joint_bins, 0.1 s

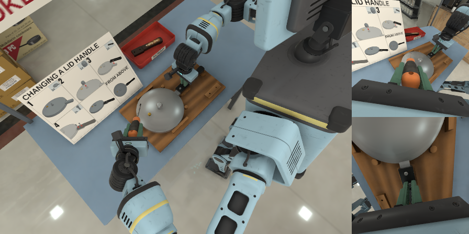R joints 94 6 -91 93 -103 89 6, 403 45 52, 0 -1 -100, 99 -16 0, 8. L joints 70 101 -64 118 -35 40 -68, 405 372 207, 47 -70 -53, -83 -56 1, 33. Torso joints 478. Base. Camera 147 487 952, 20 -29 -94, -83 -56 0

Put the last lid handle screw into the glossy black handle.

128 129 128 129 128 128 128 0 128 128 128 128 128 128 128 1 128 128 128 128
